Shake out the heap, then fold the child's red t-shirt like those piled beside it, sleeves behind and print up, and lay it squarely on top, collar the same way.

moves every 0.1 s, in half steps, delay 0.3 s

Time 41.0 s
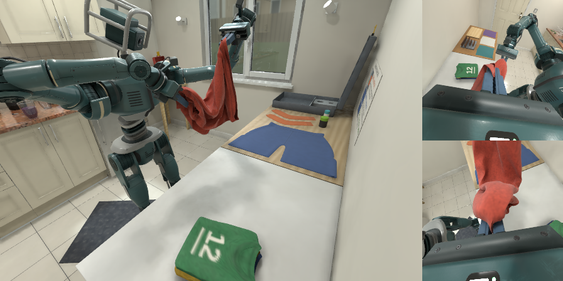C530 R473556419551571550571499429005e377518361 L508509441448542426418500557003e515543526

hold
hold
hold
hold
hold
hold
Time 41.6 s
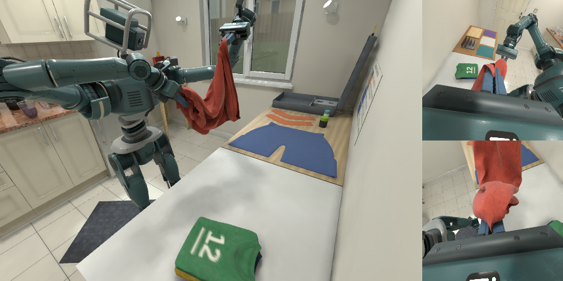C530 R473556419551571550571499429005e377518361 L508509441448542426418500557003e515543526

hold
hold
R500500500500500500530
hold
hold
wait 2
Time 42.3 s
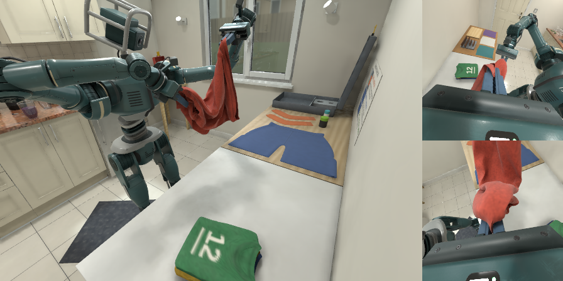C530 R473556419551571550570499429009e377518361 L508509441448542426418500557003e515543526

hold
R500500500500500500535
hold
hold
hold
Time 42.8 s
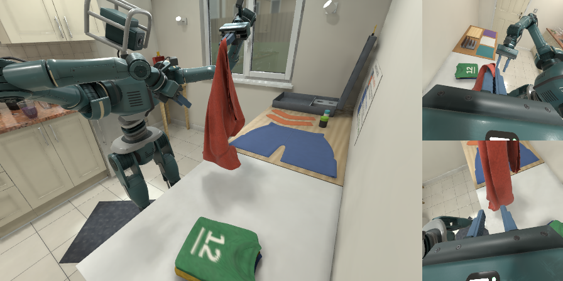C530 R473556419551571550571499429035e377518361 L508509441448542426418500557003e515543526

hold
hold
hold
hold
hold
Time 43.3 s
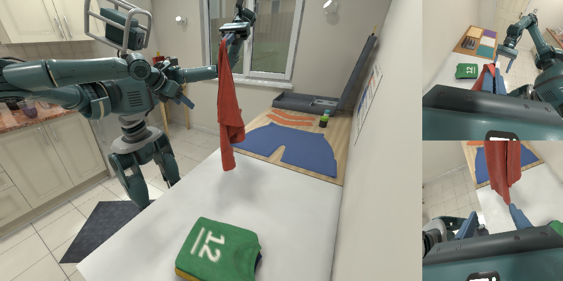C530 R473556419551571550571499429070e377518361 L508509441448542426418500557003e515543526

R492496491503498499503
R483490482505496497509
R476488471508496494500 L498500499
R473488466509494492500
R477494467512494487500
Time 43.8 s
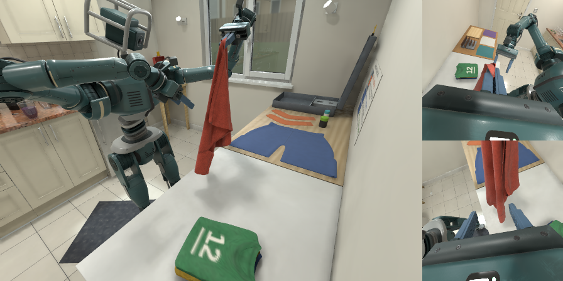C530 R472555418550570551571500430075e374520360 L508509441448542426418500557003e515543526

R484502472519494485500
R490512478522494484500
R496516480523494480500
R497518482523494480500
R498520480525496481500
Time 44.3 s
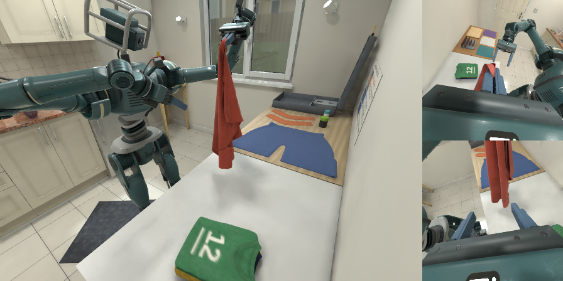C530 R466554411554559560574501433079e365530357 L508509441448542426418500557003e515543526

R500522481525496481500
R500520481523494480500e490536499
R498520480523494480500
R498520480523496480500
R499516483518496483500
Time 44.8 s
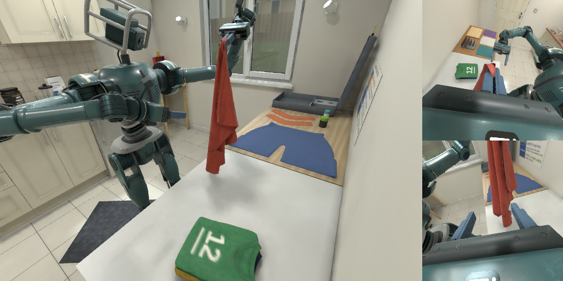C530 R465559405559533573578502437079e359544355 L508509441448542426418500557003e515543526

R500510487512498489500
R499506496506498494500
hold
R500500500500500500500
hold
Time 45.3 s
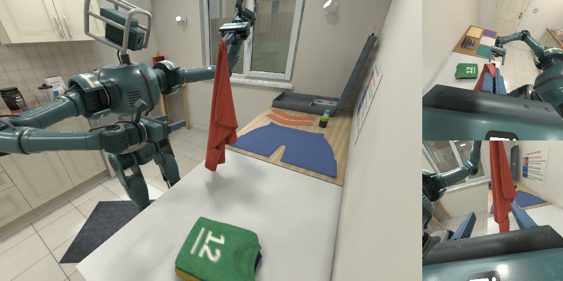C530 R465564400560510580580500440079e358552355 L508509441448542426418500557003e515543526

hold
hold
hold
hold
hold
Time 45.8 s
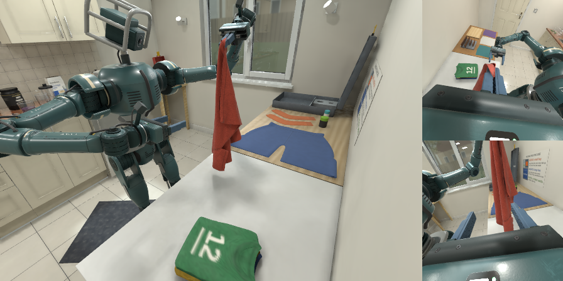C530 R465564400559509580580500440079e358552355 L508509441448542426418500557003e515543526

hold
hold
hold
hold
hold
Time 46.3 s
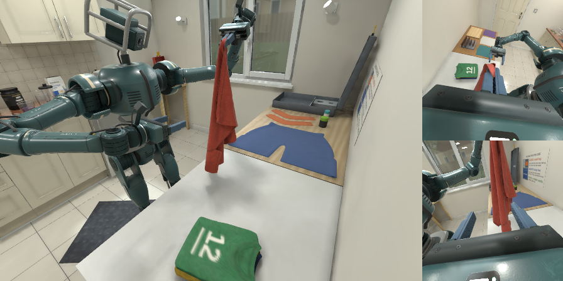C530 R465564400559509580580500440079e358552355 L508509441448542426418500557003e515543526

hold
hold
hold
hold
hold
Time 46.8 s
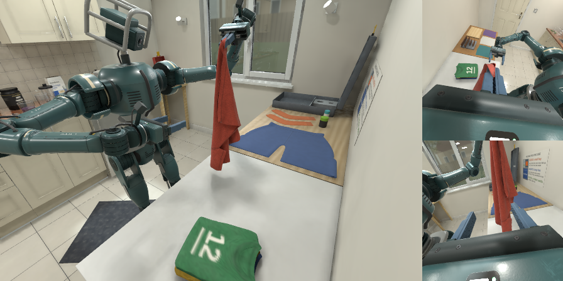C530 R465564400559509580580500440079e358552355 L508509441448542426418500557003e515543526

hold
hold
hold
hold
hold
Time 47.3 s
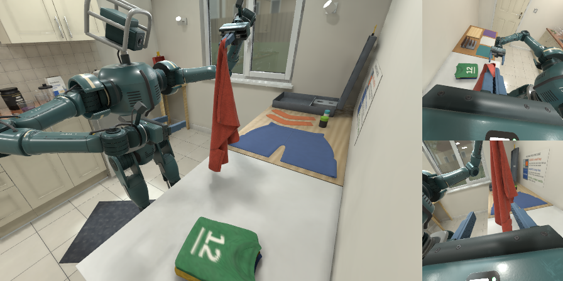C530 R465564400559509580580500440079e358552355 L508509441448542426418500557003e515543526

hold
hold
hold
hold
hold
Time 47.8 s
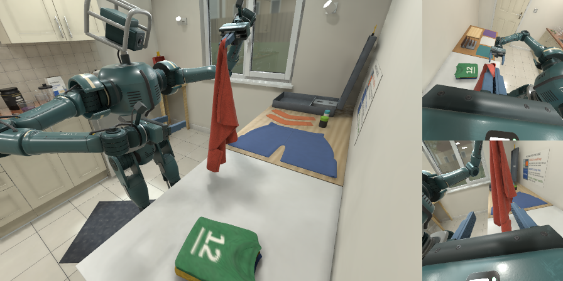C530 R465564400559509580580500440079e358552355 L508509441448542426418500557003e515543526

hold
hold
hold
hold
hold
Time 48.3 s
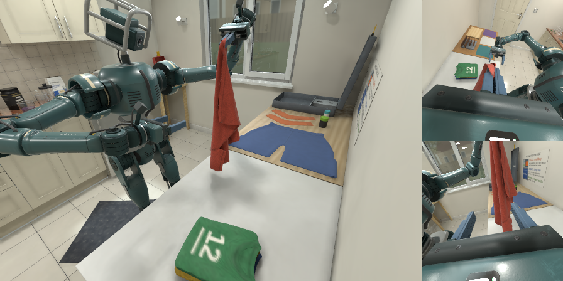C530 R465564400559509580580500440079e358552355 L508509441448542426418500557003e515543526

hold
hold
hold
hold
hold
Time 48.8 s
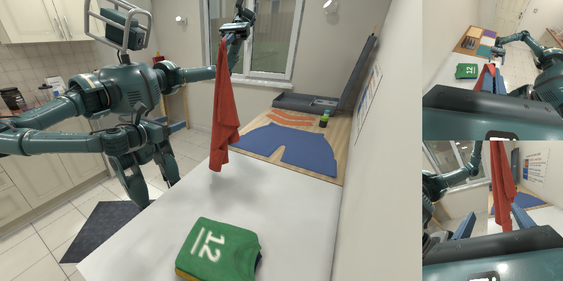C530 R465564400559509580580500440079e358552355 L508509441448542426418500557003e515543526

hold
hold
hold
hold
hold
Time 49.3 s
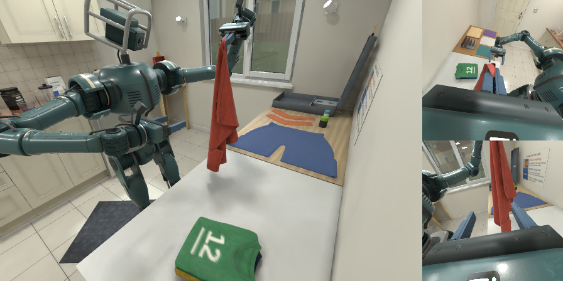C530 R465564400559509580580500440079e358552355 L508509441448542426418500557003e515543526

hold
hold
hold
hold
hold
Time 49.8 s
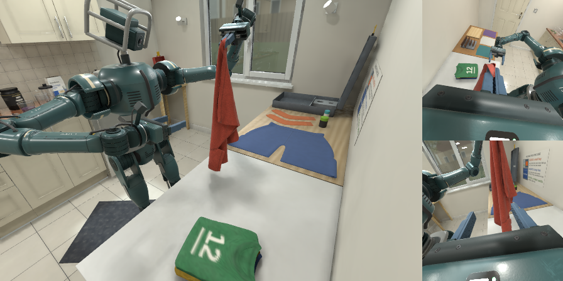C530 R465564400559509580580500440079e358552355 L508509441448542426418500557003e515543526

hold
hold
hold
hold
hold
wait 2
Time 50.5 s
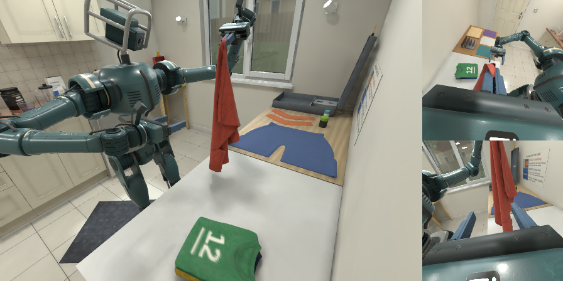C530 R465564400559509580580500440079e358552355 L508509441448542426418500557003e515543526

hold
hold
hold
R505506504503500499500 L500498500500496500500
R512512508505500497497 L500498500500490500500
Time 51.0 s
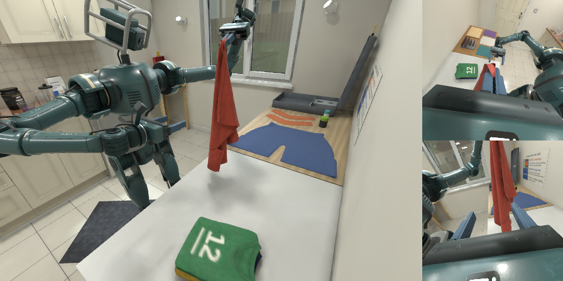C530 R465564400559509580580500440079e358552355 L508509441448542426418500557003e515543526

R520518511508500496500 L500498500500484500500
R525522512508500494496 L500498500500482500500
R529524514509500492500 L502498501500480500500
R529526514509502492497 L502498501500478500500
R527526513509502492500 L501496503500478500500
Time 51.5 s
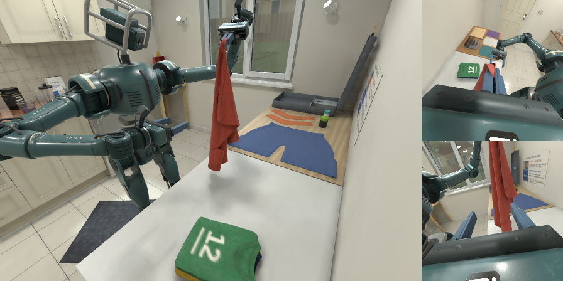C530 R467566402559505580580501440076e361554355 L508509441453542422414500552003e515543528

R527524513509500492500 L499496502500480500500
R527524513511500493500 L499498502500480500500
R527526513511500493494e532524504 L502498501500478500500
R527526513508500494500e534526507 L501498503500478500500
R527526513508500494497e533532508 L501498503500480500500
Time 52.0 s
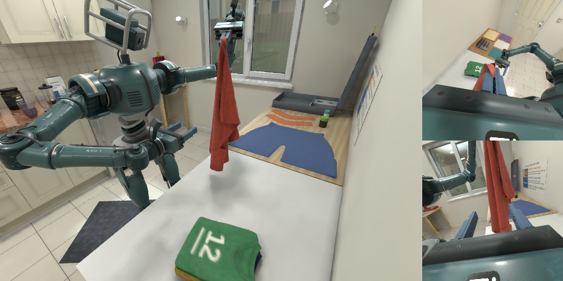C530 R475573405560494580580500440069e369562355 L508508441469542415406500534003e514543534

R527526513511502493500 L501496503500480500500
R527526513509502492497 L502496501500480500500
R527524515508500494500 L501496503500478500500
R527524515508500494497 L501498503500478500500
R527526513511500493500 L501498503500478500500
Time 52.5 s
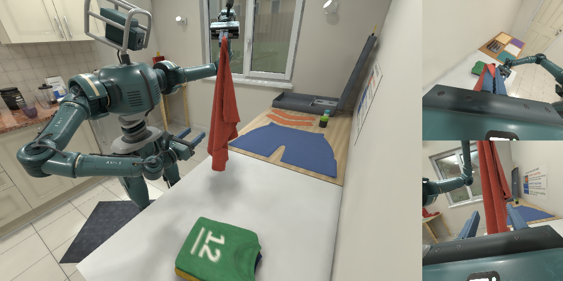C530 R483580409559483579580500440060e378571357 L509507442486543411401500515003e513541540

R528526511511500493497 L501498503500480500500
R527526513508500494500 L501496504500480500500
R525524512508502494500 L501498504500480500500
R520518511508502494500 L499498502500484500500
R515514507506500496500 L499498502500488500500
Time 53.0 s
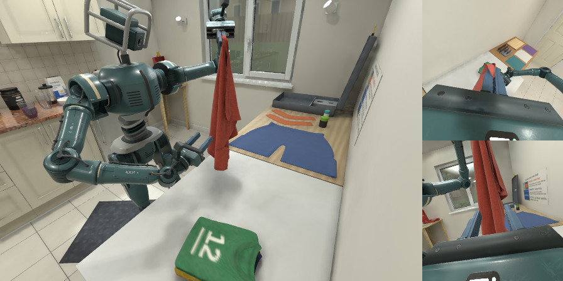C530 R490587413557472577580500440051e388581362 L509507442504543410400500495003e512538543

R510508503
L502500501
hold
hold
hold
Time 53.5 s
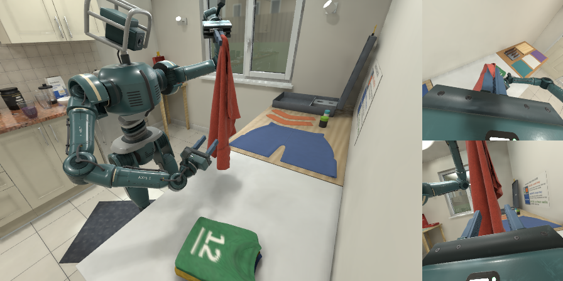C530 R495592415556466575580500440051e394587367 L509506443516543411402500483003e512536544

hold
hold
L500498500498498499500
hold
hold
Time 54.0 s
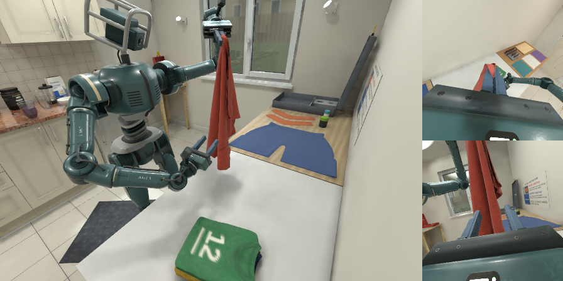C530 R495592415556466575580500440051e394587367 L509506443516543411402500483003e512536544

hold
hold
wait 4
R508492502500498500497
R518482508497496501492
R532472512497494503500
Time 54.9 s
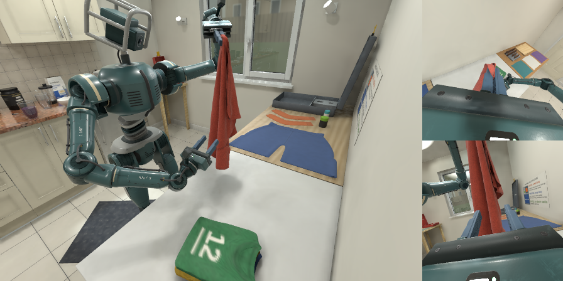C530 R495592415556466575580500440051e394587367 L509506443516542411402500482003e512536544

R539466515497492503496e545472504
R543464516495492503500e553468506
R543462516496492501495
R543462516497492503500
R542462513497492503500
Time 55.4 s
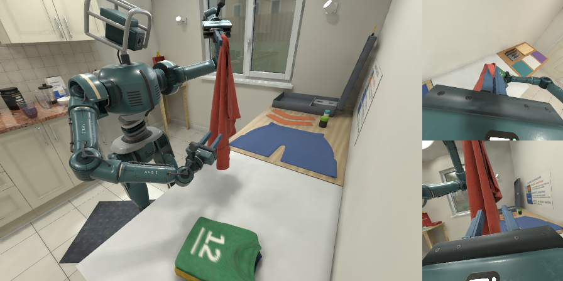C530 R501586418553468578583500444039e401583368 L509506443516542411402500482003e512536544

R534470511496492501500
R522480509497494501500
R511490504
R504496501500500500497
R500500500500502500497
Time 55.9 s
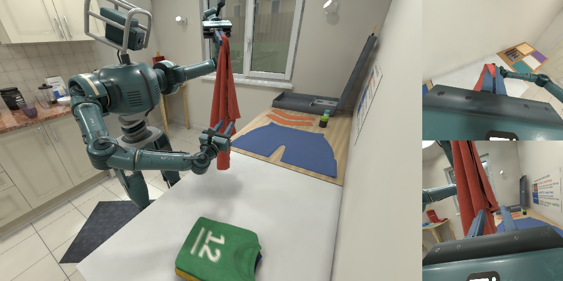C530 R512577421547472584587500451034e414576372 L509506443516542411402500482003e512536544

hold
R500500500500500500500
R500500500
hold
hold
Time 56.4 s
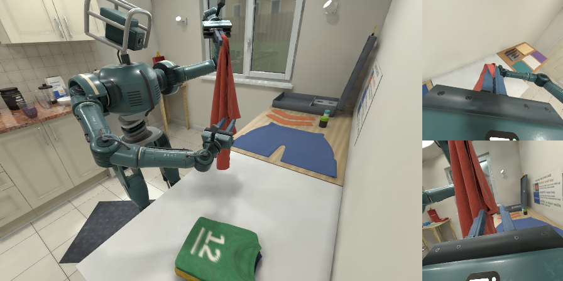C530 R514575422547472584587500451031e415575373 L509506443516542411402500482003e512536544

R500500506
R500498513
R502496521
R506494527
R510494526
R513492525
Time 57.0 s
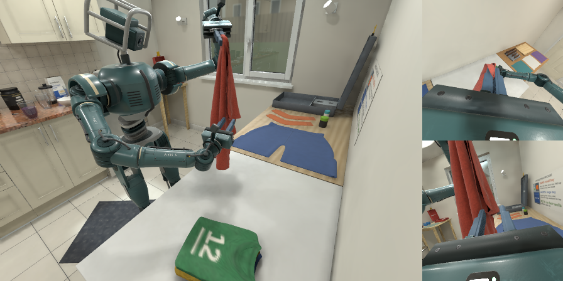C530 R514575423547472584587500451031e415575373 L509506443516542411402500482003e512536544

R515492526
R515492526
R510492520
R508494515e509494505
Re504492501
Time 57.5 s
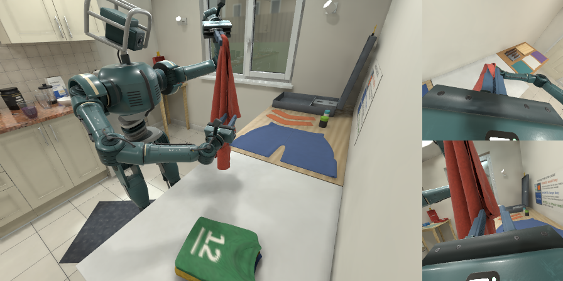C530 R517573431547472584588500452031e418575375 L509506443516542411402500482003e512536544

hold
hold
hold
hold
hold
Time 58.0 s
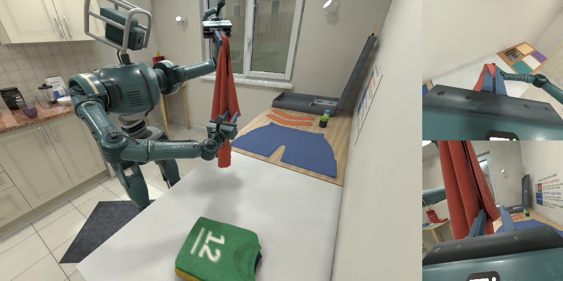C530 R519572434547472584587500451031e420574376 L509506443516542411402500482003e512536544

hold
hold
hold
hold
hold
